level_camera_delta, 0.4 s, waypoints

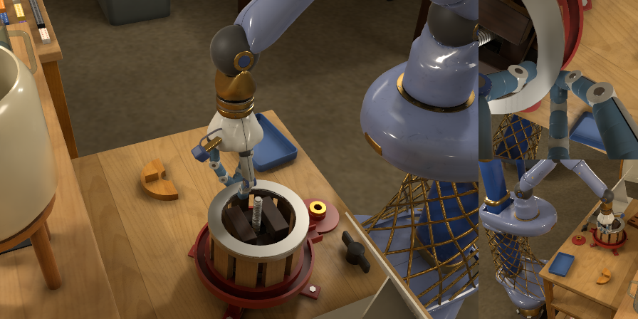R 12 688 695, 3 100 -8, -40 8 91, 9, tips 0 -31 146, 5 0 147, -1 1 145. Base. Camera 843, 2 68 74, 100 -3 0

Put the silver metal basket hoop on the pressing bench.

R499446505500500500521t500527488i467484469m529483472
